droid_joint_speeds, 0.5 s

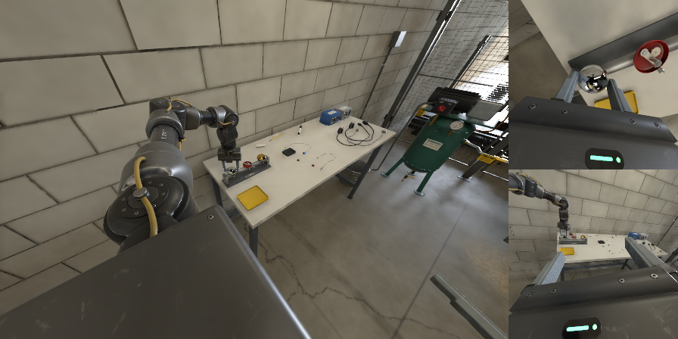R joints 88 54 -94 144 0 -18 -117, 414 -43 406, 31 95 -7, 88 -26 40, 110. L joints 93 79 -112 75 -72 6 -38, 392 680 84, 0 0 -100, 81 -59 0, 54. Torso joints 780. Camera 99 68 664, 44 61 -66, 81 -58 0

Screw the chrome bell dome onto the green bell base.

[0.00, 0.00, 0.00, 0.00, 0.00, 0.00, 0.00, 0.00, 0.00, 0.00, 0.00, 0.00, 0.00, 0.00, 0.00, 0.33, 0.000]
